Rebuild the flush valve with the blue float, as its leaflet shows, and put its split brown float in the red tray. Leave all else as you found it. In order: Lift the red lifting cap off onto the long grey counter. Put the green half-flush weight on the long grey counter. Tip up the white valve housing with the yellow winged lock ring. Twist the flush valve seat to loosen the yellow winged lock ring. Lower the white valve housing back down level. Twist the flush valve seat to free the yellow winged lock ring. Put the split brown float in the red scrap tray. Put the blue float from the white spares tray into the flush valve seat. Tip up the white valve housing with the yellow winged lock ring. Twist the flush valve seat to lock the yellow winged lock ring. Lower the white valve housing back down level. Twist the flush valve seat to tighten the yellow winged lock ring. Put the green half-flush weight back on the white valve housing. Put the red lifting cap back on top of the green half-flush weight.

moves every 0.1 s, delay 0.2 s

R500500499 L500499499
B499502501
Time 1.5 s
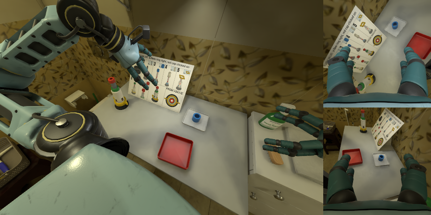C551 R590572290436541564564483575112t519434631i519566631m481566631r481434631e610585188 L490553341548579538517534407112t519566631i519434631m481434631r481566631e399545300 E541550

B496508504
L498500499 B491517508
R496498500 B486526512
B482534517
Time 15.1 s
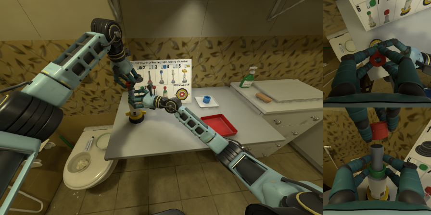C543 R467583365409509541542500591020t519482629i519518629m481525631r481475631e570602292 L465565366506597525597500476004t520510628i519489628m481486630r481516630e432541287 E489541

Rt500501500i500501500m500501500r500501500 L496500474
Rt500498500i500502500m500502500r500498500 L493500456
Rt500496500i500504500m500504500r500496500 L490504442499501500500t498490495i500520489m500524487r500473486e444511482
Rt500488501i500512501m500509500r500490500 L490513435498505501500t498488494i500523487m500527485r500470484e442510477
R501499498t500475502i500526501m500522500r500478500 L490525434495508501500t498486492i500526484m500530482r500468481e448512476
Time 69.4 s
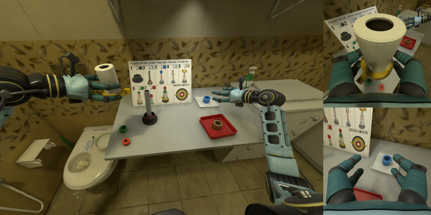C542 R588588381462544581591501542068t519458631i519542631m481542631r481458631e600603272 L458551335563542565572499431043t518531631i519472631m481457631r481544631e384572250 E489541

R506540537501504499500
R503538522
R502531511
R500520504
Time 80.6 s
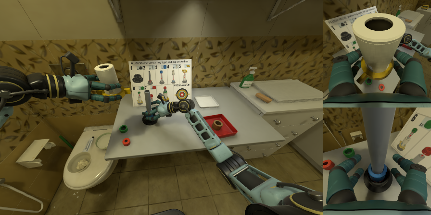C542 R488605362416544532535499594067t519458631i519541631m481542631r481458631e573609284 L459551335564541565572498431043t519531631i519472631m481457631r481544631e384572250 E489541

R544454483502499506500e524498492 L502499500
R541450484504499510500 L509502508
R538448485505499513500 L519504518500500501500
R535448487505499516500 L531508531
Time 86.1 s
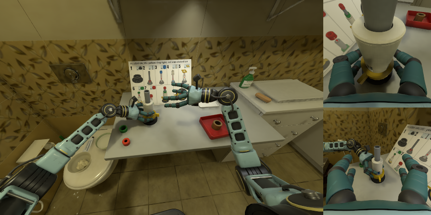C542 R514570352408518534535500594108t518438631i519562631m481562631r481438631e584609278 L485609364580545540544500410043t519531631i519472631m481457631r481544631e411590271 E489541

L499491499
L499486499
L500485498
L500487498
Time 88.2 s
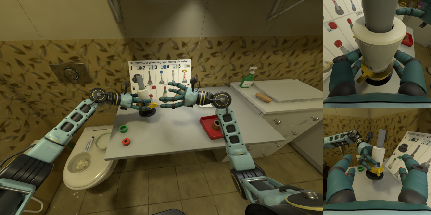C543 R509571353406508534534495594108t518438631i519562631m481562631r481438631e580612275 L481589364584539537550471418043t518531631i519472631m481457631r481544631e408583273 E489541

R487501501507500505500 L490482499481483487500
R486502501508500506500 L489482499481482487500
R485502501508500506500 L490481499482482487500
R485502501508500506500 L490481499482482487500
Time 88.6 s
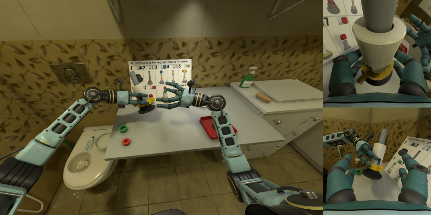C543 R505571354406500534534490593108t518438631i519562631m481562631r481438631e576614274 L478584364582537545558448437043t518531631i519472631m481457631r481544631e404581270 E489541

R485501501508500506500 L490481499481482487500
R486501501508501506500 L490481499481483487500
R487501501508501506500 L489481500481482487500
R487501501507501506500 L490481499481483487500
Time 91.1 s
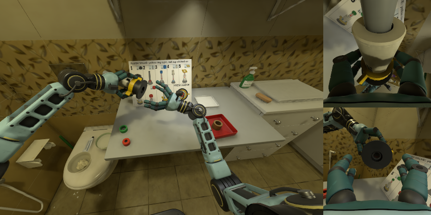C543 R493572356409476533539473588108t518438631i519562631m481562631r481438631e562618270 L466565366561544566535410528042t519530630i519472631m481457631r481544631e395567268 E489541

R492498502500500501500i500499500m500498500r500501500
R484496504500500502500t500505501i500492502m500492502r500508502
R475494507t500502500i500498500m500499500r500502500e480495510
R472493508500500502500t500505501i500493502m500493502r500507502
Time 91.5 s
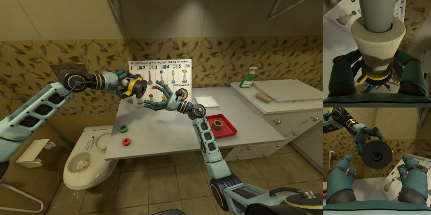C543 R492572356409475533539473588106t518439632i519561632m481560631r481440631e561618271 L466565366561544566535411528042t519530630i519472631m481457631r481544631e395567268 E489541

R474492507t500498499i500502499m500502499r500498499
R479493506t500499499
R486495503 L501498498
Rm500502499
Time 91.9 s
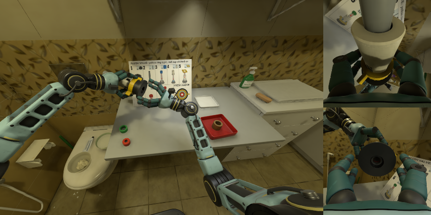C543 R484570359409473533539474588102t518440631i519558632m481558632r481442632e555616274 L466566366561544566535411528042t519530630i519472631m481457631r481544631e395567268 E489541

hold
hold
hold
hold
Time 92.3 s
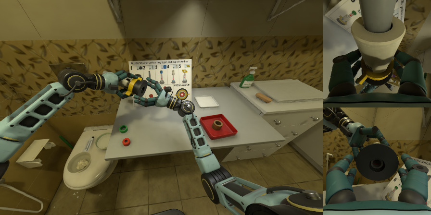C543 R482570360409473533539474588104t518440631i519560631m481560631r481440631e554615275 L466565366561544566535410528042t519530630i519472631m481457631r481544631e395567268 E489541

hold
hold
R502499499
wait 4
Rt500513500i500489500m500488500r500512500
hold
Rt500512500i500489500m500488500r500511500
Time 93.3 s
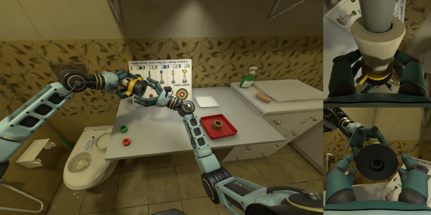C543 R482570360409473533539474588100t518443631i519558631m481558631r481442631e554615275 L466565366561544566535410528042t519530630i519472631m481457631r481544631e395567268 E489541

Rt500499500i500496500m500495500r500504500
Rt500502500i500499500m500498500r500501500
Rt500508501i500492501m500490501r500509501
Rt500514501i500484501m500482501r500518501
Rt500517500i500478500m500476500r500523500
R501500499495499502500 L501499498501500499500
R501500499485496506500m500476500
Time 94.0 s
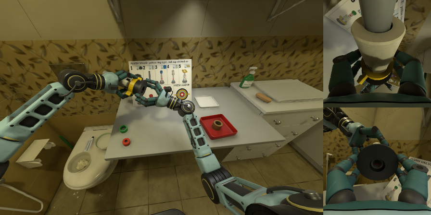C543 R482570360409473533539474588082t519452631i519550632m481550631r481451632e554615275 L466565366561544566535410528042t519530630i519472631m481457631r481544631e395567268 E489541

R501499499470491511500 L500499498503501499500
R500499499455487516500 L500499498504501499500
R500499499443483520500e497499501 L500499498505501498500
R500499499437482522500 L500499498505501498500
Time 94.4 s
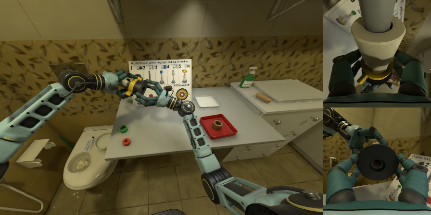C543 R482570360409473533536492593081t519452631i519550632m481550631r481452632e554615275 L466565366562543566534410526042t519530630i519472631m481457631r481544631e395568267 E489541

R500499499434481523500 L500498499505502498500
R500499499434481524500 L500498499505502498500
R501499499433480524500e497500500 L501498499505502498500
R501499498433480524500 L501499499505501498500
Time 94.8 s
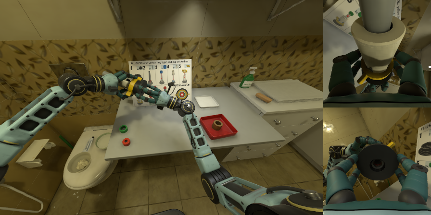C543 R482570360409473533513557581081t519452631i519550632m481550631r481452632e554615275 L466566365563538567533408521042t519530630i519472631m481456631r481544631e394570266 E489541

R501499498433480524500 L501499498505501498500
R500499498433480523500e497500500 L501499499505501498500
R500499498433480523500 L501499499505502498500
R500499498433480524500 L501499499505502498500
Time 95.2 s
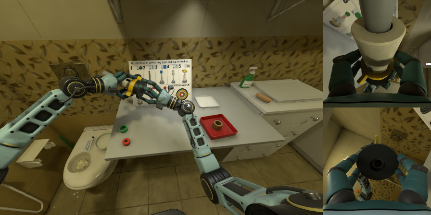C543 R482569360409473533480595524081t519452631i519550632m481550631r481452632e553615275 L466565365565534568532407516042t519530630i519472631m481456631r481544631e394572265 E489541

R500499498433480524500 L501499499505501498500
R500499498433480524500e496499500 L501499499505501498500
R500499498434480524500 L501499499505501498500
R500499498434480524500 L501499499505501498500
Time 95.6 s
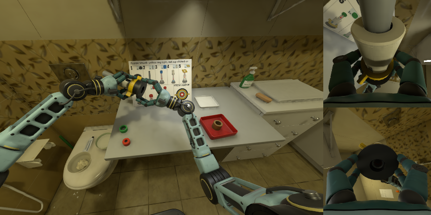C543 R482569360410473533459578453081t519452631i519550632m481550631r481452632e553615275 L466565365567529569530405511042t519530630i519472631m481456631r481544631e394573264 E489541

R500499498434480523500 L500499499505501498500
R500499498433479523500e496499501 L501499499505502498500
R501499498433479524500 L501499499505502498500
R501499498433480524500 L501500500505502498500
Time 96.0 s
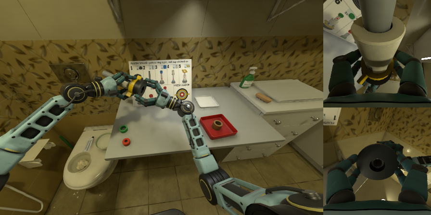C543 R482570360410473534461517409081t519452631i519549632m481550631r481451632e552615274 L466565365568524569528404505042t519530630i519472631m481457631r481544631e394575263 E489541

R501499499433480524500 L501500500505501498500
R501499499434480524500e494499500 L501499500505501498500
R501499499434480524500 L501499499505501498500
R501499498434480524500 L500499499505501498500
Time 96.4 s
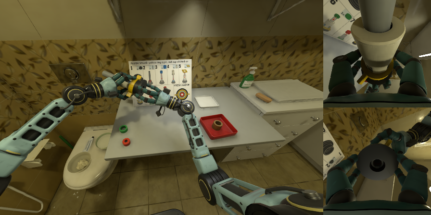C543 R481570360409474533485446417081t519452631i519549632m481550631r481451632e551615274 L466565365570519569527404500042t519530630i519472631m481457631r481544631e394577262 E489541

R500499498433480524500 L500499499505501498500
R500499498433480525500 L500500499505501498500
R501499499433480525500e492499499 L501499499505502498500
R501499499433480525500 L501499499505502498500
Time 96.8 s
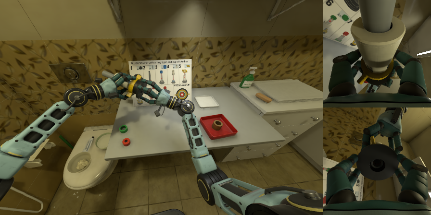C543 R481570360409474533517405472081t519452631i519549632m481550631r481452632e550615274 L466565366571514569525403494042t519530630i519472631m481457631r481544631e394579262 E489541

R501498499438482523500 L501499499505502498500
R501499499447485519500 L501499498504501498500
R501499499461489514500 L501499498503501498500
R501499499477493509500
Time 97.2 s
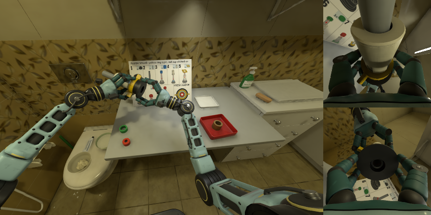C543 R481569360409474533539418542081t519452631i519549632m481550631r481452632e548615274 L466565366572509568523403489042t519530630i519472631m481457631r481544631e396582261 E489541

hold
hold
hold
hold
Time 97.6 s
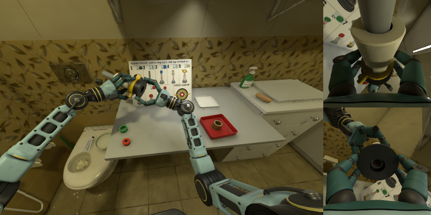C543 R481569360409473533542436565081t519452631i519549632m481550631r481452632e547615274 L466565366573507568522403487042t519530630i519472631m481456631r481544631e396583261 E489541

Lt499485497i501528490m501542490r501457489
Rt500507501i501489501m501488501r501511501 Li501528490m501542490r501457489
Rt499500500i500501500m500501500r500501500 Li501528490m501542489r501457489
Rt500498500i500502500m500502500r500498500
Rt500496500i500504500m500504500r500496500
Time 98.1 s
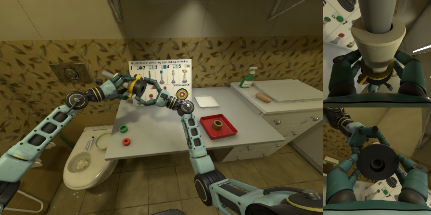C543 R481569360409473533542437565082t519452631i519550632m481550631r481451632e547615274 L466565366573507568522403487042t518530630i519472631m481456631r481544631e396583261 E489541

Rt500490500i500508500m500508500r500491500
Rt500490500i500509500r500491500
Rt500494500i500504500m500504500r500495500
Rt500499500
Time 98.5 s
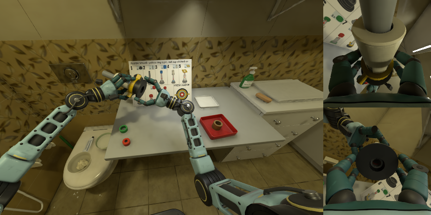C543 R481569360409473533542437565099t519443631i519557632m481558631r481443632e547615274 L466565366573507568522403487042t518530630i519472631m481456631r481544631e396583261 E489541

R501499498505502498500m500499500
R501499498515504494500 L501498499499499501500
R501499498525507491500e500499501 L501498499498499501500
R501499499532509489500 L501498499497499502500
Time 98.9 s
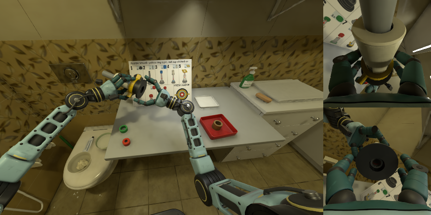C543 R481569360409473533542433562101t519441631i519558632m481558631r481442632e548615273 L466565366573507568522403487042t518530630i519472631m481456631r481544631e396583261 E489541

R501500499535510488500 L501499498496499502500
R501500499537511487500 L501498498496499502500
R501499499540512486500 L500498498496499501500
R501499499542513485500 L501498499496499501500
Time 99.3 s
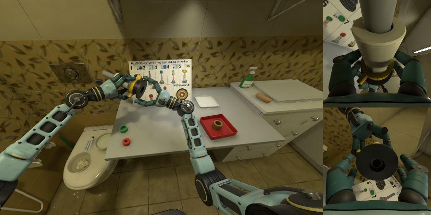C543 R481570360409473533537412531100t519441631i519558632m481558631r481442632e548615274 L466565366572511569524403491042t518530630i519472631m481456631r481544631e395581261 E489541

R501499499545513484500 L501498499496498501500
R501499499547514483500e501500502 L501499499496498502500
R501499499550514482500 L501498498496499502500
R501499498553515482500 L501498498496499502500
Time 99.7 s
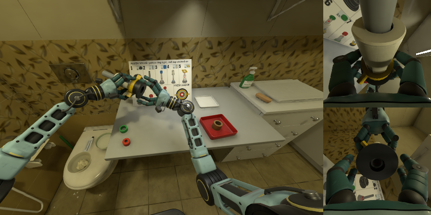C543 R481570360409473533522404483100t519441631i519558632m481558631r481442632e549615274 L466565366571515569525403495042t518530630i519472631m481456631r481544631e394579262 E489541

R501499498556516481500 L501498498496499501500
R501499499559517480500 L501498499496499501500
R501499499562519478500 L501498499496499501500
R501499499564519477500e502499501 L501499499496499501500
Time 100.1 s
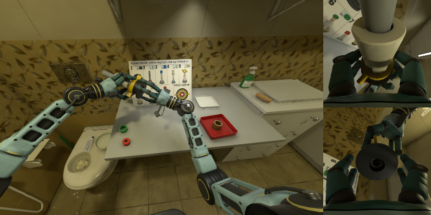C543 R481569360409473532497427432100t519441631i519558632m481558631r481442632e550615274 L466565366570519569527404500042t518530630i519472631m481456631r481544631e394577262 E489541

R501499499566520477500 L501499499496499501500
R501499499568520476500 L500498499496499502500
R501499499569520476500 L500498498496499502500
R501499499570521475500 L501498498496499502500
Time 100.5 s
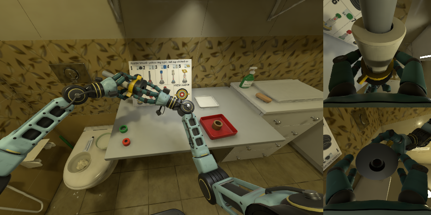C543 R481569360409473533469490405100t519441631i519558632m481558631r481442632e551615275 L466565366569523569528404504042t518530630i519472631m481456631r481544631e394575263 E489541

R501500498571521475500e501500501 L501498498496498501500
R501500498571521475500 L501498499496498501500
R500500498570521476500 L501499499496499501500
R500499499569520476500 L501499499496499501500
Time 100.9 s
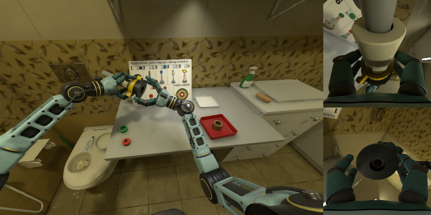C543 R481569360409473533458563434100t519441631i519558632m481558631r481442632e552615275 L466565366567527569529405509042t518530630i519472631m481456631r481544631e394574264 E489541

R500499499567520476500e500499501 L501498499497499501500
R501499499566519477500 L501498498497499502500
R501499499564519478500 L501498498496499502500
R501499499561518479500 L501498498496499501500
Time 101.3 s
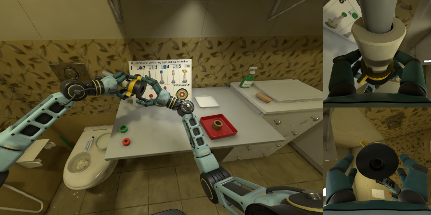C543 R481569360409474533473596502100t519441631i519558632m481558631r481442632e553615275 L466565366566531569531406513042t518530630i519472631m481456631r481544631e394572264 E489541

R501499499558517480500 L501499499496499501500
R501499499555516481500 L501499499496499501500
R501499498552515482500e499500501 L501498499496499502500
R501499498550515482500 L501498498496499502500
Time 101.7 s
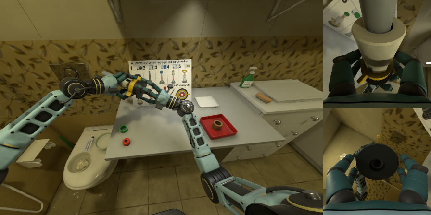C543 R481569360409473533499579562100t519441631i519558632m481558631r481442632e554615275 L466566366565534568532407517042t518530630i519472631m481456631r481544631e394571265 E489541

R501499498547514483500 L500498498496498502500
R501499499544513484500 L500498498496498501500
R501500499541512486500 L500498499496499501500
R501500499539511487500 L501498499496499501500
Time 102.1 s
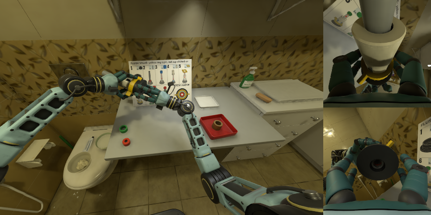C543 R481569360409474533522537590100t519441631i519558632m481558631r481442632e554615275 L466565365563539567533408522042t518530630i519472631m481456631r481544631e394569266 E489541

R500500499538511487500e497499501 L501499499496499501500
R500499499536510487500 L501498498496499501500
R500499499530509489500 L501498498497499501500
hold
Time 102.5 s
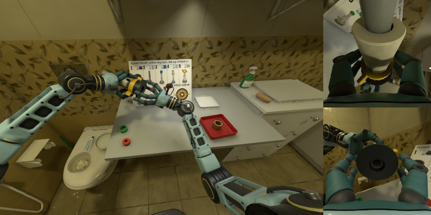C543 R481569360409473533535495593100t519441631i519558632m481558631r481442632e554615275 L466565366562542566534410526042t518530630i519472631m481456631r481544631e395568267 E489541

R501499498510503497500
hold
hold
R501499499
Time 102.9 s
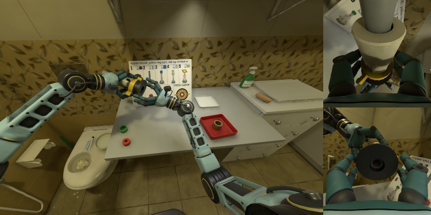C543 R481569360410473533539477589100t519441631i519558632m481558631r481442632e554615275 L466565365561544566534410528042t518530630i519472631m481457631r481544631e395567268 E489541

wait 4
L501499499
hold
hold
Rt500512500i500490500m500488500r500511500
hold
Rt500511500i500490500m500489500r500510500 L501498498
